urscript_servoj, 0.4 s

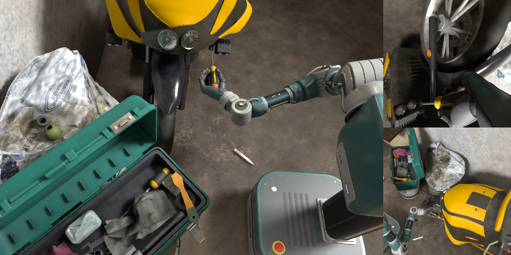R joints -16 41 -12 114 -48 -77 -29, 401 -461 528, 9 -98 19, 86 -2 -51, 18, tips 16 29 124, 22 64 125, 4 58 124, -12 58 122, -28 60 110. Torso joints 355. Camera 434 270 1361, 3 -50 -86, -100 -7 0
servoj([-0.2829, 0.7069, -0.2093, 1.9835, -0.8444, -1.3393, -0.5138])
rq_move(208)
set_thumb([0.016, 0.029, 0.124])
set_index([0.022, 0.064, 0.125])
set_middle([0.004, 0.058, 0.124])
set_ring([-0.012, 0.058, 0.122])
set_little([-0.028, 0.060, 0.110])
set_torso([0.355])

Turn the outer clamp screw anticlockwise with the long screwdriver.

servoj([-0.2940, 0.6224, -0.2089, 1.8616, -1.2275, -1.2810, 0.0571])
rq_move(248)
set_thumb([0.019, 0.062, 0.109])
set_index([0.021, 0.045, 0.118])
set_middle([0.005, 0.052, 0.121])
